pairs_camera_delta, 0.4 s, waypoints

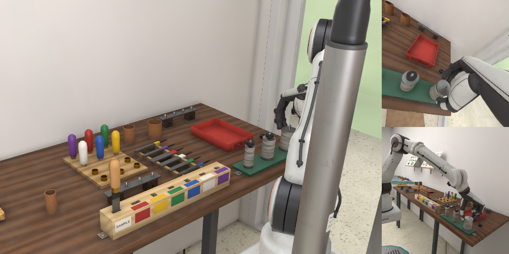R 348 6 1554, -6 91 42, -45 -40 80, 63, tips 21 24 177, 34 108 178, 9 109 178, -14 57 94, -31 56 84. Base. Camera 1512, 4 -91 -40

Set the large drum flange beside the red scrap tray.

position x=+0 y=+0 z=+0 grip=-13 thumb thumb_x=+0 thumb_y=+7 thumb_z=+0 index index_x=-1 index_y=-6 index_z=+0 middle middle_x=+0 middle_y=-8 middle_z=+0 ring ring_x=+0 ring_y=+0 ring_z=-1 little little_x=+0 little_y=+0 little_z=+0 | base forward=+0 left=+0 turn_left=+0.0
